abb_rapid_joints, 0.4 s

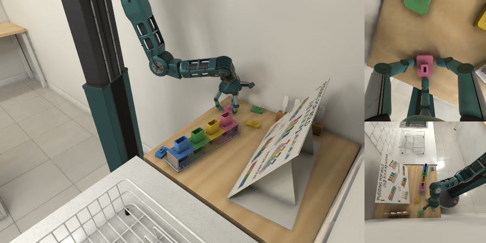R joints 1 12 88 38 -86 112, 472 62 927, 0 0 -100, -35 -94 0, 55, tips 0 -36 152, 31 18 152, -31 18 152. Torso joints 838. Base. Camera 599 -906 1549, -28 76 -59, 95 32 -5
MoveAbsJ [0.8,11.8,88.5,37.6,-85.7,111.6], vmax, fine, tool0;
g_MoveTo 55.4;
Set_thumb [0.0,-36.3,152.4];
Set_index [30.9,17.8,152.2];
Set_middle [-31.2,18.0,152.3];
Set_torso [837.9];
Set_base [0.0,0.0,0.0];

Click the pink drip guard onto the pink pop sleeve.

MoveAbsJ [0.8,11.8,88.4,37.6,-85.6,111.5], vmax, fine, tool0;
g_MoveTo 43.4;
Set_thumb [0.0,-28.3,152.4];
Set_index [23.8,13.8,152.3];
Set_middle [-24.2,14.0,152.3];
Set_base [-0.1,0.0,0.0];
